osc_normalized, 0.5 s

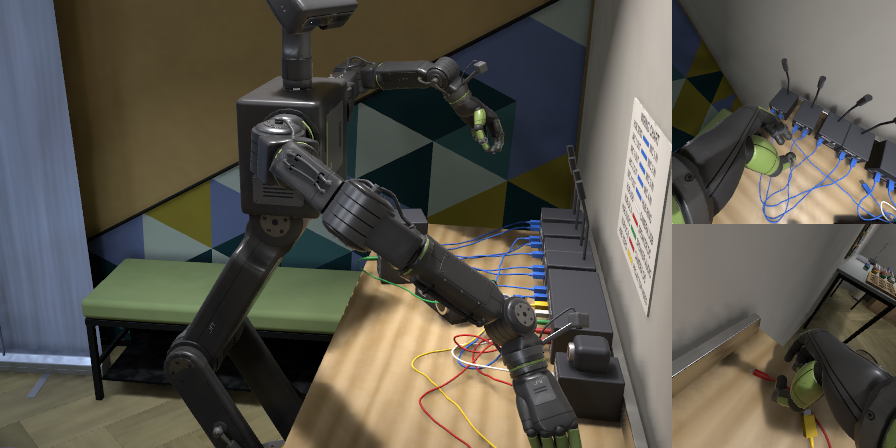R 583 -513 46, 30 8 -95, 29 -96 1, 13, tips 17 28 106, 17 67 108, 6 44 74, -10 40 66, -21 39 59. L 418 389 292, 29 -47 -83, -60 -77 23, 19, tips 15 -30 124, 24 -64 125, 6 -64 125, -10 -40 66, -21 -39 60. Base. Camera 454 -1557 794, -21 91 -35, 98 22 0

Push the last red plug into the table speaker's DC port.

[0.003, -0.005, -0.028, -0.010, -0.008, 0.016, 0.74, 0.000, 0.000, 0.000, 0.000, 0.000, 0.000, 0.000, 0.000, 0.000, 0.000, 0.000, 0.000, 0.000, 0.000, 0.000, 0.001, 0.006, 0.000, 0.000, 0.000, 0.000, 0.57, -0.003, 0.011, 0.006, 0.003, -0.008, 0.003, 0.000, -0.008, 0.003, 0.000, 0.000, 0.000, 0.000, 0.000, 0.000, 0.000, 0.000, 0.000]
